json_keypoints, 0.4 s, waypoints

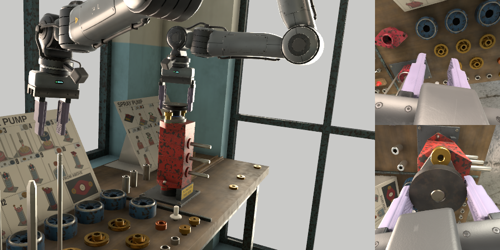R 269 -160 297, 0 0 -100, -83 -56 0, 79. L 200 275 276, 6 7 -100, -7 -99 -7, 36. Base. Camera -564 612 452, 70 -69 -18, -69 -72 7
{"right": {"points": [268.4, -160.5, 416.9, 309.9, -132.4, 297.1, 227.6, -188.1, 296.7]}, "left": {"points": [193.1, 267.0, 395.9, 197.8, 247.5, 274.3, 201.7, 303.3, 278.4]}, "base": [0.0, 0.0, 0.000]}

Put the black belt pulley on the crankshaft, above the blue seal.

{"right": {"points": [268.3, -160.3, 415.9, 314.6, -129.2, 296.1, 222.8, -191.3, 295.8]}, "left": {"points": [193.1, 267.0, 395.9, 197.8, 247.5, 274.3, 201.7, 303.4, 278.5]}, "base": [0.0, -0.1, 0.000]}
